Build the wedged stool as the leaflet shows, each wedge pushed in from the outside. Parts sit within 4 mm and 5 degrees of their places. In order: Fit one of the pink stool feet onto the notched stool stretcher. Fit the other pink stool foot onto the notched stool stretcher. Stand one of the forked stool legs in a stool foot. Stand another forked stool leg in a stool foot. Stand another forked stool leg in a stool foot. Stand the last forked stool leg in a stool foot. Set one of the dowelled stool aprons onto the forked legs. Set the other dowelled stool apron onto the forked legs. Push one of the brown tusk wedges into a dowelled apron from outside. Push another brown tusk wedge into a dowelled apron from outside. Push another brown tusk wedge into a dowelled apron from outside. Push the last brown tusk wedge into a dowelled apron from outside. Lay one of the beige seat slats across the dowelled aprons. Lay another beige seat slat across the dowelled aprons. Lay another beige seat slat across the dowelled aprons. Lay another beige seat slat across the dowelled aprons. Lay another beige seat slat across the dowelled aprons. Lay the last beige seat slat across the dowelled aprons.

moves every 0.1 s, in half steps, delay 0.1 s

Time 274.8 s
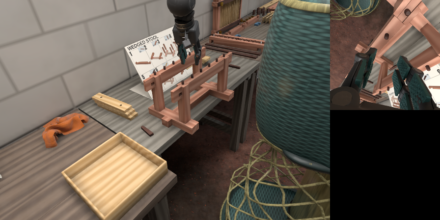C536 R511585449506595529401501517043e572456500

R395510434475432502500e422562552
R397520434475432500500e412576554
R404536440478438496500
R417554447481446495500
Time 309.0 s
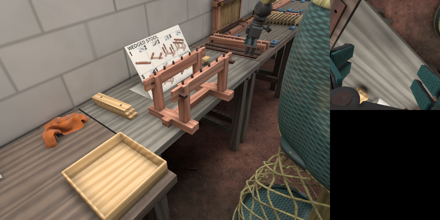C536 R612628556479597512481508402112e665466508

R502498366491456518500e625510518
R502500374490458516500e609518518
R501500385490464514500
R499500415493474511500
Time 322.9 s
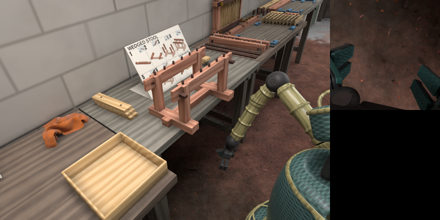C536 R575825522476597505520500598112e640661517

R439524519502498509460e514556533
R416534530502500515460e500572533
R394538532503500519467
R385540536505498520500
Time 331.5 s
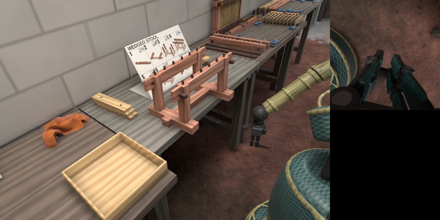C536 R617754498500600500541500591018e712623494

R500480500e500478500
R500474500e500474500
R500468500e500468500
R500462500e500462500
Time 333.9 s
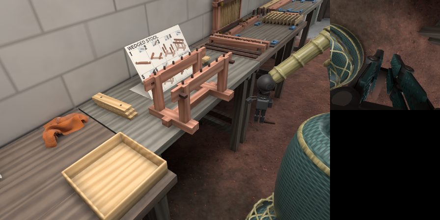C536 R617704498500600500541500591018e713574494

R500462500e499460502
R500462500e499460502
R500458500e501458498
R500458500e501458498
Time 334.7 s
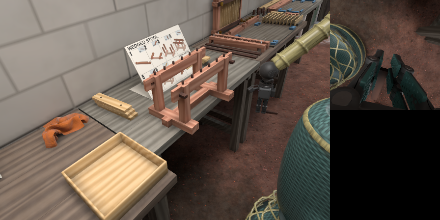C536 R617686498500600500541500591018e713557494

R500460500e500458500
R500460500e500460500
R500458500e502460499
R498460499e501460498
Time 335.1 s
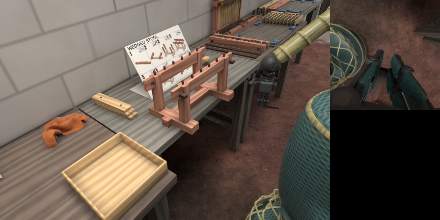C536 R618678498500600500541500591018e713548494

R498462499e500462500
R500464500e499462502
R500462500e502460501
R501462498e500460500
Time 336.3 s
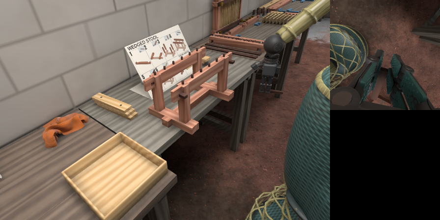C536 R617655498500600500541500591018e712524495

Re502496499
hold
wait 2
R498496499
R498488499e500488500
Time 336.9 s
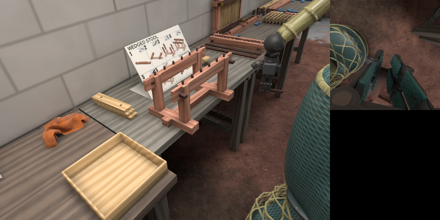C536 R617655498500600500541500591018e712523494

R500478500e502476501
R500466500e502466501
R501458498e502462499
R500450500e505456495
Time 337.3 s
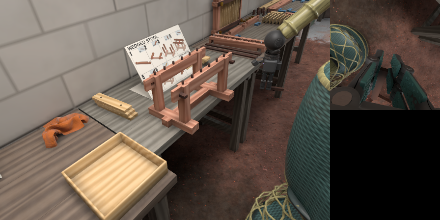C536 R617649498500600500541500591018e712517494

R500452500e505456497
R498454499e502458499
R498460499e500460500
R500462500e500460500
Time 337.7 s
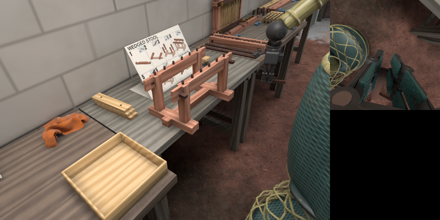C536 R617638498500600500541500591018e713508494

R501460498e502460499
R501460498e502460499
R498462499e499462502
R498462499e500462500
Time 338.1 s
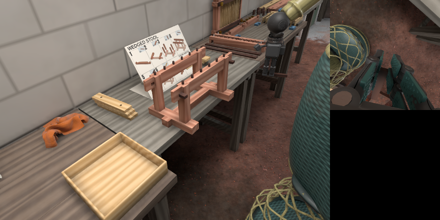C536 R618630498500600500541500591018e713499494

R500464500e500462500
R500462500e500462500
R500462500e499462502
R498460499e500460500
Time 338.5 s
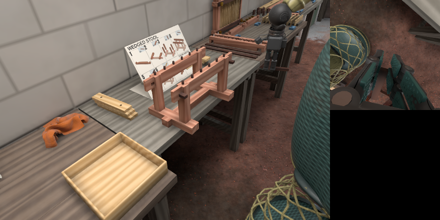C536 R617622498500600500541500591018e713491494

R498460499e500460500
R500462500e500460500
R500462500e502460501
R500460500e502460501
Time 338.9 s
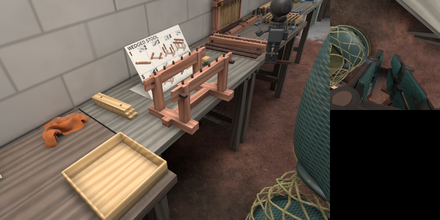C536 R617612498500600500541500591018e713482494

R501460498e500460500
R499466498e497460503
R498476499e492466506
R500488500e495480503
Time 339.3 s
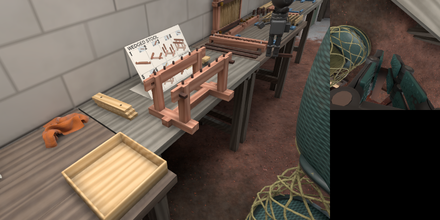C536 R617606498500600500541500591018e712474494

R500496500e500494500
hold
hold
hold
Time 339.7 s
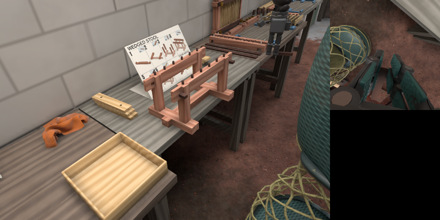C536 R618605498500600500541500591018e712473495

R487492503500504500500
R473484509500508500500
R448474517500514500500
R425464526500518500500e444488502
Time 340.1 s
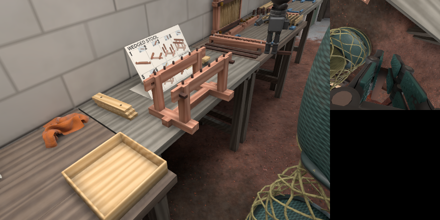C536 R611602500500600500547500588018e707472494

R405458531500524500500e429488504
R393454536501528502500e417488501
R387456539501530502500e409490499
R385462538499530502500e405496500
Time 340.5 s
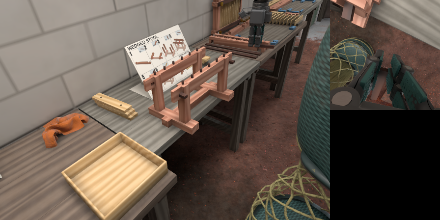C536 R592593507500600500561500579018e689469494

R384468540500530500500e399502499
R386474541502530501500e399506499
R393480536501528502500e407510499
R407484532501524502500e420512498
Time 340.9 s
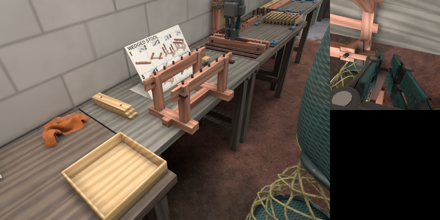C536 R567586515500600500577500563018e667471494

R434490522501518502500e441512497
R459494514502512501500e464508497
R483498508e484504500
hold
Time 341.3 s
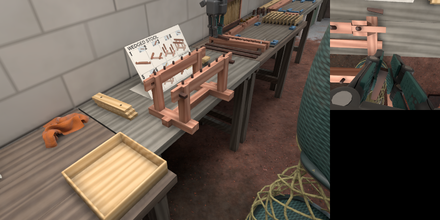C536 R554584519500600500584500553018e658473493

R500500500
R501500498
hold
hold
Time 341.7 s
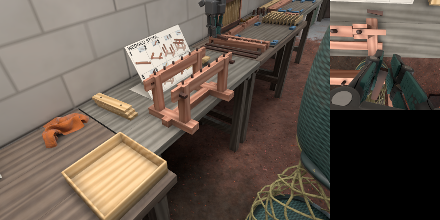C536 R554584519500600501584500554018e657473493

hold
R502498499
hold
hold
R500500500
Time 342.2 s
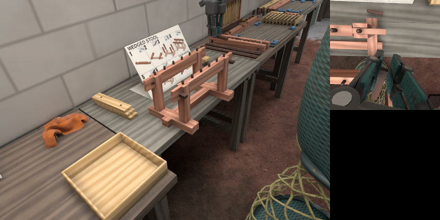C536 R554584519500600501584500554018e658472493

hold
B501500503
B506500514
B512500528
R493504502 B518501542
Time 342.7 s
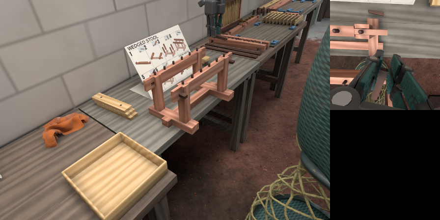C536 R550584518499600501583500556018e652472496

R494504500 B523501555
B526502562
R497498497 B528502568
B530502570
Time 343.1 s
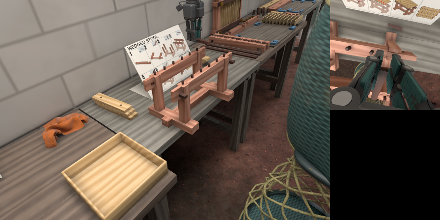C536 R520585509500600500572500570018e622473505

B530502569
B528502565
B525501558
R502498499 B521501547
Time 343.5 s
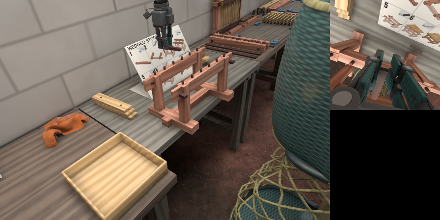C536 R484585490500600501555499584018e590473509

R504498501499500502500 B515501536
B509500521
R504498501
R506498502
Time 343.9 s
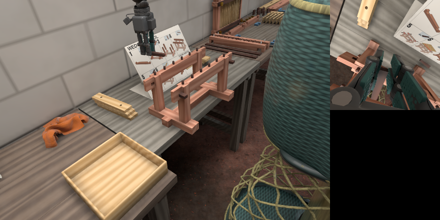C536 R475585483500600501549500587018e579473509

hold
hold
hold
hold
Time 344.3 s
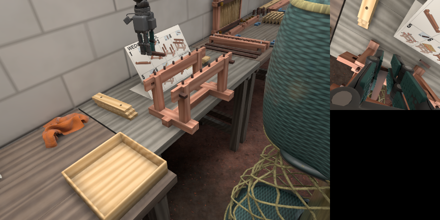C536 R475585483499600500549500587018e579473510

hold
hold
hold
R485504496500504500500
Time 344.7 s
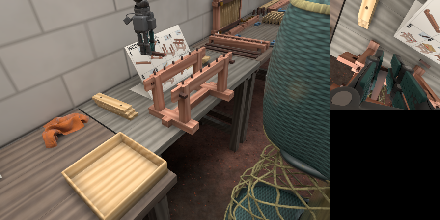C536 R475585483499600500549500587018e579473510

R467508491500508500500
R438522486500514500500
R414534482500520500500
R416550482500520500500e418548466
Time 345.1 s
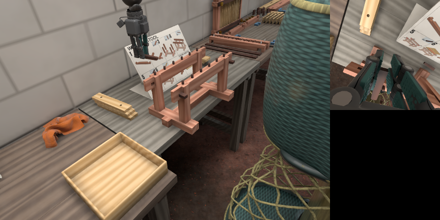C536 R460590479500600500559500581018e567478504

R431560486502516501500e430548476
R461566490501510502500
R486564492
R505554489499502502500
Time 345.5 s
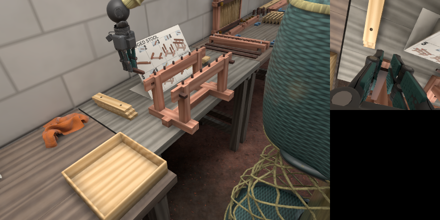C536 R453604477500600501564499577018e555486499

R514540487
R516524488
R511510490
R505502495
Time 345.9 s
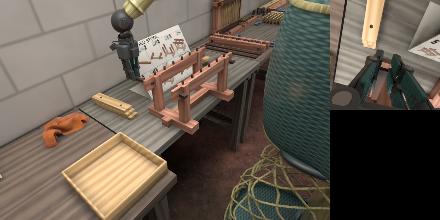C536 R456609475499600501564500577018e554487498

R502502499
hold
hold
R502496499
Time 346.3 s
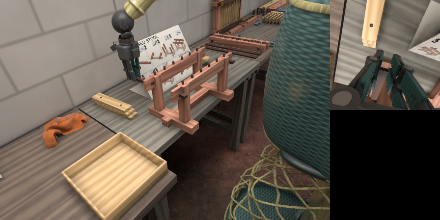C536 R456609475500600501564500577018e554487498

R505494497
R510496492500498500500
R514498487e508494502
R514498487
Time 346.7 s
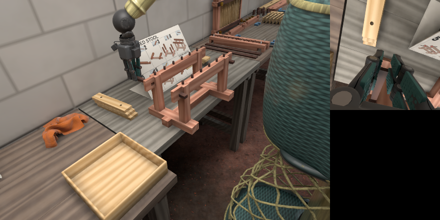C536 R458608473500600501564500577018e555486498

R513500489
R513500489
R511500488
R508500494
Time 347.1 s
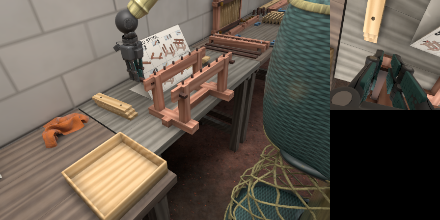C536 R461608471499600501563500577018e557484497

hold
hold
hold
hold
hold
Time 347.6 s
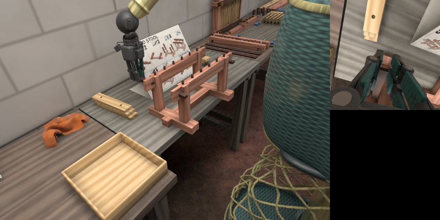C536 R461608471500600501564500577018e557484497

hold
R499500498
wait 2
R500498500
hold
R502500499
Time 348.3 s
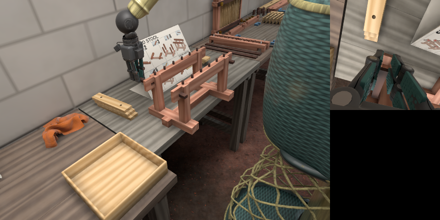C536 R461608471500600501564500577018e557484497

R507500496
R513500489
R521498483
R524498477
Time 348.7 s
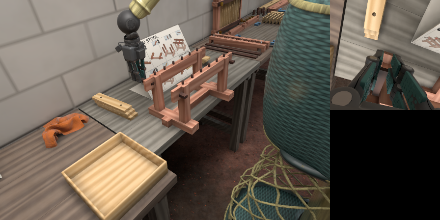C536 R464608469500600501564500577018e558482496

R524500477e509488496
R519500482
R511500490
R505500495
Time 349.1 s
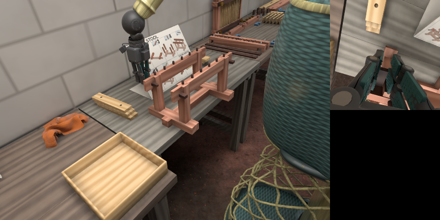C536 R468609465500600501564500577018e559480495

hold
hold
hold
R500500500500500500518
hold
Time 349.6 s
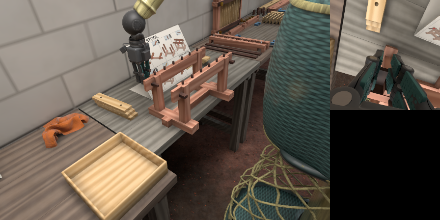C536 R468609465500600501564500577018e559480495

hold
hold
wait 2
R495494503
R489486510
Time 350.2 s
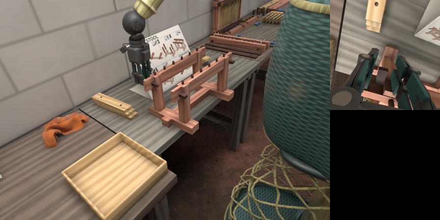C536 R468609465500600501564500577036e559480495

R483474518
R480464528500504500500
R498458541500516500500
R521454553500528500500e542472515
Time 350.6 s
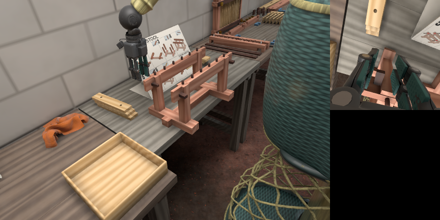C536 R465601471500600501567500574036e562478497

R551456567500544500500e560458516
R573460583500556500488e574450511
R583464588500562500500e581448507
R586468591500566500500e580452502
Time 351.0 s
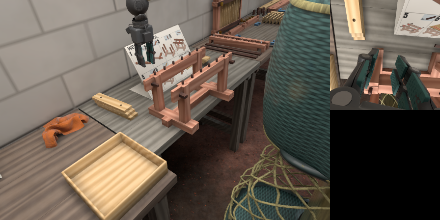C536 R476593486499600500588500548028e578468500

R587476595501568498500e575456499
R588482597501568498500e569462497
R588492597501568498500e561468495
R587502593501566498500e551474495
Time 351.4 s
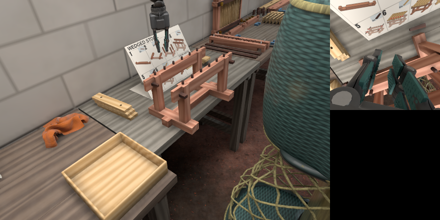C536 R495588507499600500600501499024e593459500

R585508592501566498500e543480495
R585516592501564498500e534484496
R582530590501560498500e520492501
R574546581502556499500e502502507
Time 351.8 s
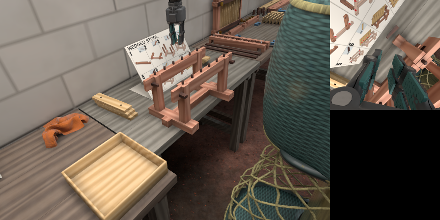C536 R514591527500600499588500452024e602456501

R556572562502544499500
R538596543502530499500
R526610527500520500500
R518612519500514500500e441548536
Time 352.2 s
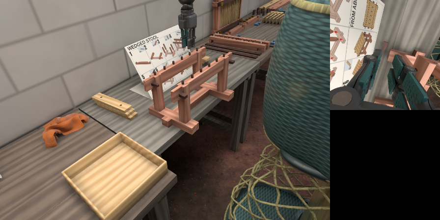C536 R525608540500600500569500428024e594462507

R512604511502508501500e441550534
R505596503e443548529
R502584499e448546524
R501574498e455544521
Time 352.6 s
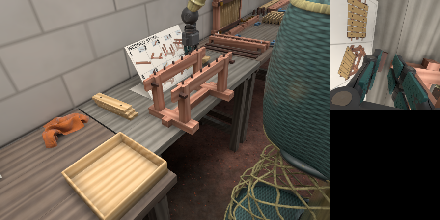C536 R527633542500600500565500424024e582473514

R501552498500500500500e469532517
R501532498e481520510
R501514498e491510504
hold
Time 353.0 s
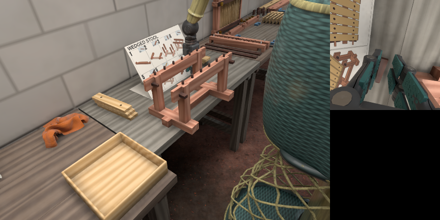C536 R527641542500600500565500424024e577478516

R500498500
hold
R500500500500500500509
R500504500
R500510500
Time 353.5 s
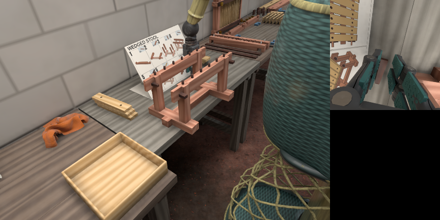C536 R527642542500600500565500424024e577479516

R501522498
R501532498
R501536498
R500534500
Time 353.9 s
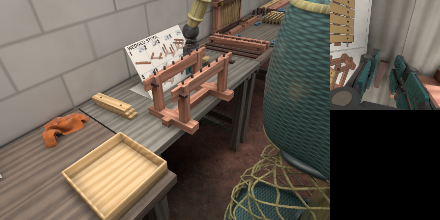C536 R527648542500600500565500424033e573483518

R500530500
R501524498
R501516498
R500510500
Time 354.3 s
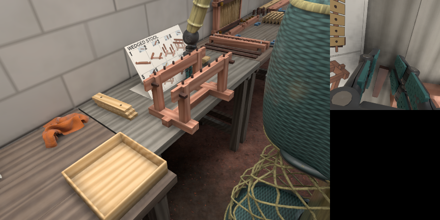C536 R527653542500600500565500424033e570486519

hold
hold
hold
R501498498500500500467
hold
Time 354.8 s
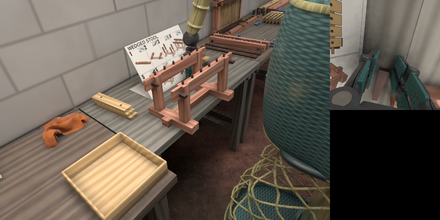C536 R527654542500600500565500424033e570487519

hold
hold
hold
hold
R500488500
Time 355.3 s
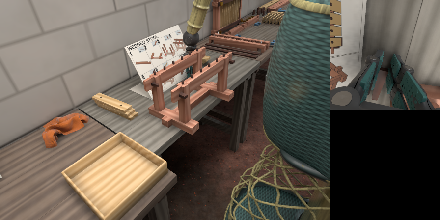C536 R527654542500600500565500424018e570487519

R500474500
R498448499e530464489
R498426499e544452482
R500408500e554442475
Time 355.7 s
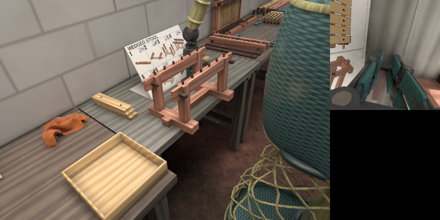C536 R527641542500600500566500424018e576480517

R500402500e557440471
R498404501500496500500e558446474
R496412501501488498500e556456482
R491418502501472498500e557466494
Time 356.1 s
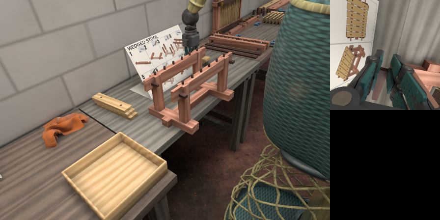C536 R526620542500600500571500429018e589468511

R487426503500456500500e558476507
R483434504498444499500e559486519
R481438503498438499500e556496529
R481440503500434500500e555500533
